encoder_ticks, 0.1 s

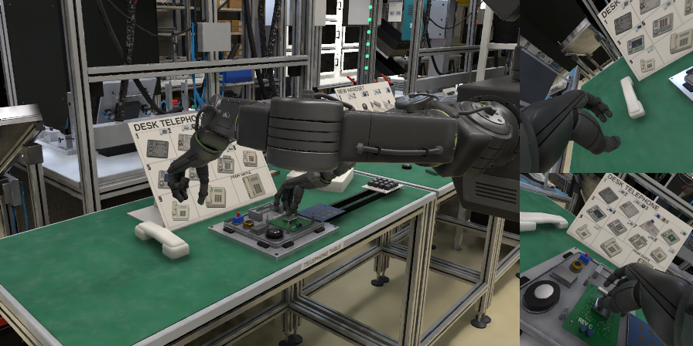R joints 82 9 -104 94 33 -70 106, 536 99 56, 13 20 -97, 99 -1 13, 8, tips 13 37 104, 17 72 105, 3 42 105, -11 42 102, -23 44 91. L joints 119 74 -122 104 69 -58 52, 542 400 171, -1 -2 -100, -97 -26 1, 31, tips 13 -17 104, 20 -61 105, 5 -62 105, -8 -34 56, -18 -33 50. Torso joints 758. Base. Camera -203 983 506, 66 -70 -29, -73 -69 0
2982,2147,869,3119,2426,1254,3259,8,13,37,104,17,72,105,3,42,105,-11,42,102,-23,44,91,3401,2890,657,3233,2835,1388,2640,31,13,-17,104,20,-61,105,5,-62,105,-8,-34,56,-18,-33,50,758,0,0,2048

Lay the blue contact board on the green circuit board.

2982,2147,869,3119,2426,1254,3259,4,12,37,104,18,66,105,3,42,105,-11,42,102,-23,44,92,3401,2890,657,3233,2835,1388,2640,32,13,-17,104,20,-61,105,5,-62,105,-9,-34,55,-18,-33,50,758,0,0,2048
